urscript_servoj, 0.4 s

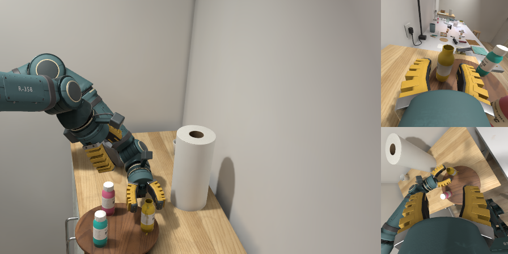R joints 23 14 54 118 -59 41 -91, 522 -70 1179, 56 13 -82, -33 -87 -37, 62. L joints 9 60 13 84 59 59 45, 624 -32 983, 0 -98 -21, -100 0 0, 49. Torso joints 116. Camera 391 -936 1725, 30 83 -47, 95 -29 10
servoj([0.4074, 0.2423, 0.9350, 2.0519, -1.0218, 0.7160, -1.5962]) # right
rq_move(74) # right
servoj([0.1620, 1.0446, 0.2198, 1.4610, 1.0229, 1.0297, 0.7895]) # left
rq_move(111) # left
set_torso([0.116])

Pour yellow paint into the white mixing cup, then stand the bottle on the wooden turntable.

servoj([0.4061, 0.2435, 0.9345, 2.0514, -1.0232, 0.7169, -1.5950]) # right
rq_move(77) # right
servoj([0.1064, 0.8116, 0.1176, 1.5861, 0.9628, 0.9155, 0.9518]) # left
rq_move(115) # left
